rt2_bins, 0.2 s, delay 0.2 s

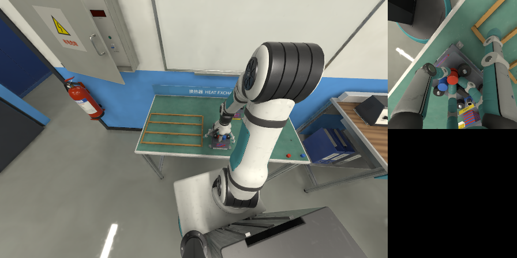R 399 -122 107, 0 0 -100, 87 -50 0, 22, tips 0 -19 146, 98 -32 141, 12 16 146, -11 15 146, -90 -29 144. Base. Camera 11 166 828, 56 -16 -82, -27 -96 0

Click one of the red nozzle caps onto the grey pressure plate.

0 128 128 132 128 128 128 210 128 127 129 134 126 123 128 128 128 128 129 129 116 124 120 128 128 128
